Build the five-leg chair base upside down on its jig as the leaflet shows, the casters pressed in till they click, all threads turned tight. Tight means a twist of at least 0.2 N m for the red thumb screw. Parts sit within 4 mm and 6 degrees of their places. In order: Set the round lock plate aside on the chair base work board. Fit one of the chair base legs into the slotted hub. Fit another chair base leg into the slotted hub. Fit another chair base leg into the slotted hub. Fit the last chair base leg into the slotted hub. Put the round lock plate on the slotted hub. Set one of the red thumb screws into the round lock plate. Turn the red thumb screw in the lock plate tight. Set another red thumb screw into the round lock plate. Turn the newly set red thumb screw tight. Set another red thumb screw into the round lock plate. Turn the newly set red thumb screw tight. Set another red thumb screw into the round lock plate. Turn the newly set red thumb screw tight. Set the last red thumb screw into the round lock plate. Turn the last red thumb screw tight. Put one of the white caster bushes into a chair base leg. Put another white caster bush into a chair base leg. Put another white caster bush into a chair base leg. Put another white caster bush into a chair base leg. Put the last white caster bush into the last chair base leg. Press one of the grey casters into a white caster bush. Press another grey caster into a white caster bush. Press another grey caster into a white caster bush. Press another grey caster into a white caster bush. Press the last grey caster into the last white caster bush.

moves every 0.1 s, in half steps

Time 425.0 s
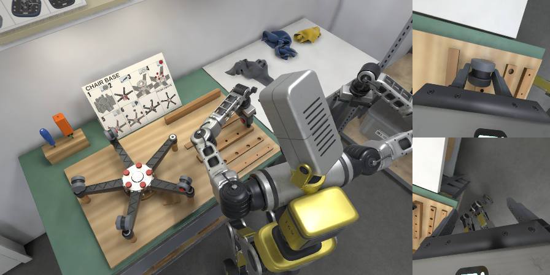C554 R645720435500600500595500470110e696691391 L550762462523597510557495418049e497714397

L500500500500500500490
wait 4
L500494500
L500486500
L500468500
L498454500500498500500
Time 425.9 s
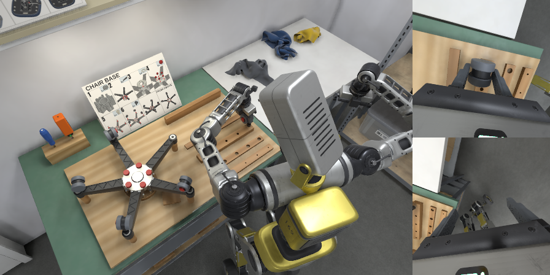C554 R645720435500600500595500470110e696691391 L550760462523597510557495418049e497713397

L491442495498494502500
L477434491496488502500e480466500
L456432483496474504500e463466492
L435436474493462505500e450472482
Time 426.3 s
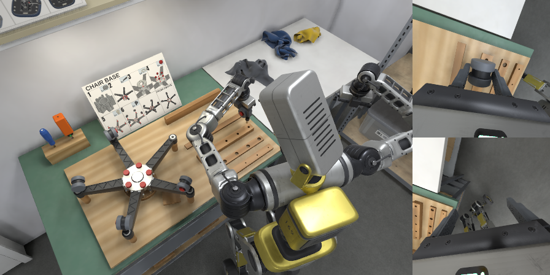C554 R645720435500600500595500470110e696691391 L544745460520597511566494426049e492706397

L417446466491452505500e439474473
L406456461491446505500
L400466460493442507500
L398474460493440507500
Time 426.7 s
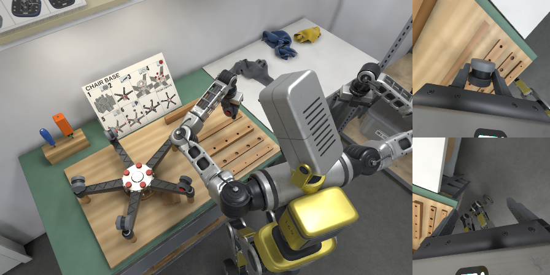C554 R645720435500600500595500470110e696691391 L524735452511599512590495458049e478702390

L398480460495440507500
L398484460497440506500
L398488460497438506500e444484443
L398492458499438506500e446472441
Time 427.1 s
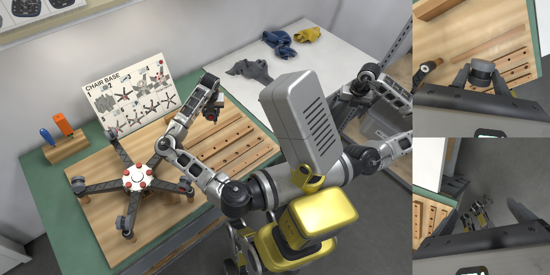C554 R645720435499600500595500470110e696691391 L505731445502599513600498497049e465700379

L398494458501440506500e451482438
L398498460503440506500e457494437
L398500460505440507500
L400504460507440507500
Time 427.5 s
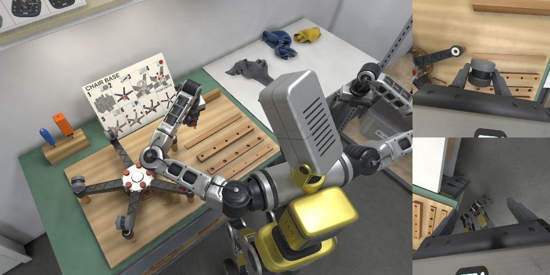C554 R645720435500600500595500470110e696691391 L479731435490599513588502548049e455697365

L410506463507446505500
L423508469507456505500
L440512477506466505500
L456514483504474502500
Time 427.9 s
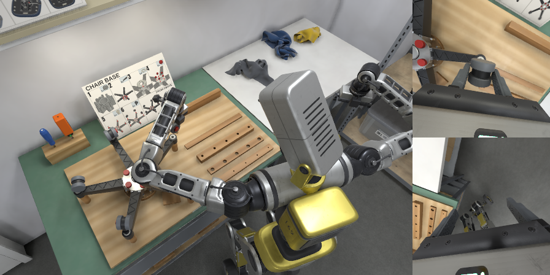C554 R645720435500600500595500470110e696691391 L462733428482597514565501576049e450698354

L471512489504484502500
L485510494502492502500
L496506498
L500502500500498500500
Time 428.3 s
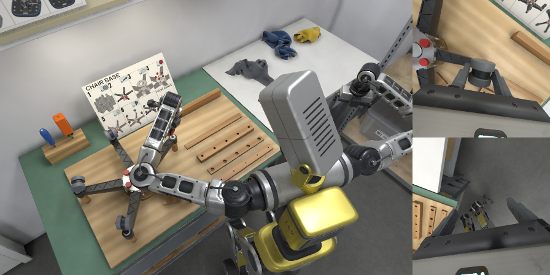C554 R645720435500600500595500470110e696691391 L457735426480597513559501581049e450699351

hold
hold
L500500500
L500504500
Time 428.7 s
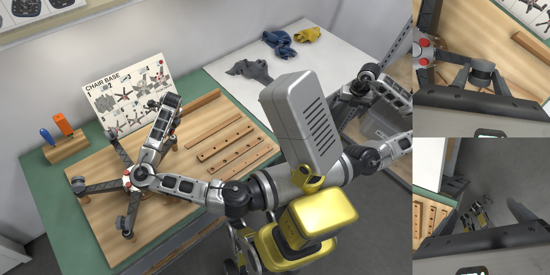C554 R645720435500600500595500470110e696691391 L457735426480597513558501581049e450699351

L500510500
L500514498
L500520498
L500524500
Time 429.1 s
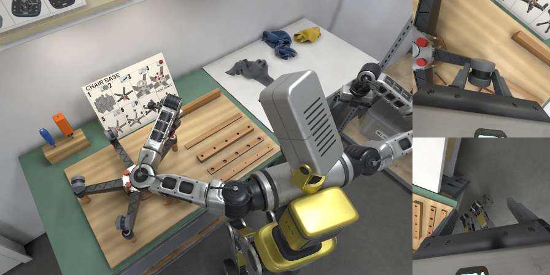C554 R645720435499600500595501470110e696691391 L457737426479597515558500581049e449700351

L500530500
L500534500
L500538502
L502534502
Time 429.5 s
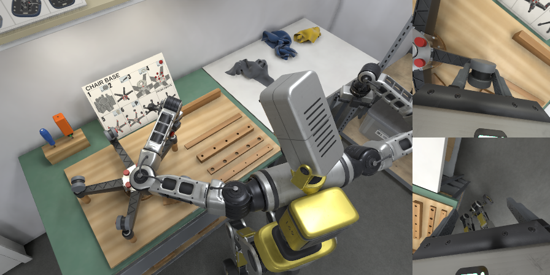C554 R645720434499600500595501470110e696691391 L457739426479597515558500581049e449701350

L502538504
L500542504496502498500
L500544504
L501542506
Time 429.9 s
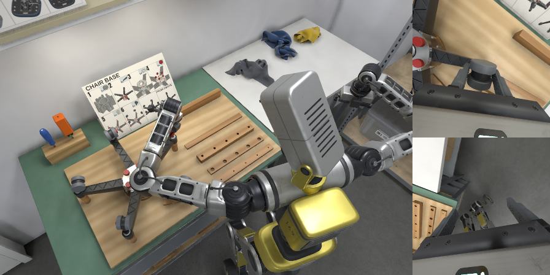C554 R645720434499600500595501470110e696691391 L457740425480597516558499581050e449701349

L501538506
L499536506
L499530506
L502524504
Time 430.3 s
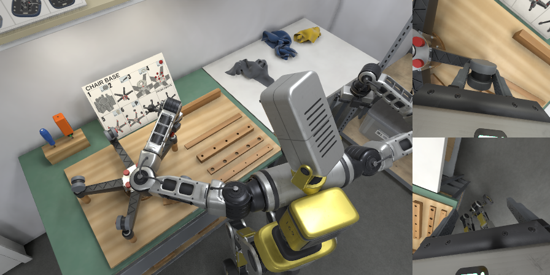C554 R645720434499600500595501470110e696691391 L457740426480597515559499581050e449701349

L502518504
L502514504
L502510504498500500500
L502508502
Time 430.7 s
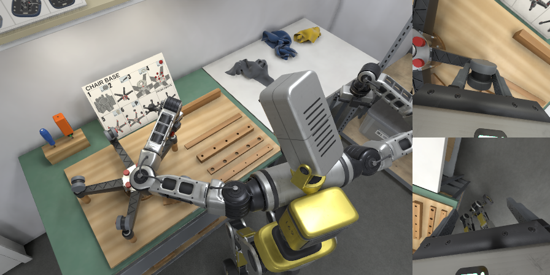C554 R645720435499600500595500470110e696691391 L457740426480597515559500581049e449701350

hold
L502508502
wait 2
L502500502
L502492500
L502486500e500490502
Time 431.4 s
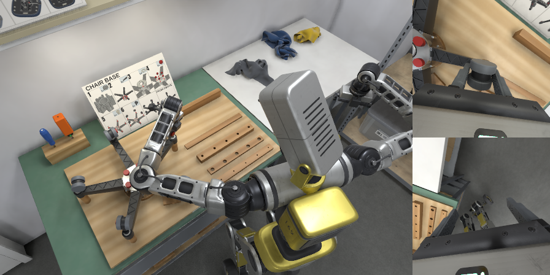C554 R645720435500600500595500470110e696691391 L458739426480597514559500581049e449701350

L500482500e500488502
L500488500e500492502
hold
hold
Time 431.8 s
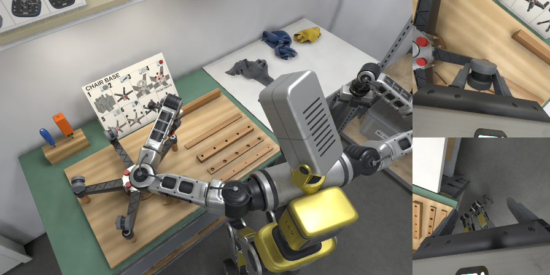C554 R645720435500600500595500470110e696691391 L458737426480597514559500581049e449699350

hold
L500498500496500502500
L500500500492498503500
L500500498485498504500
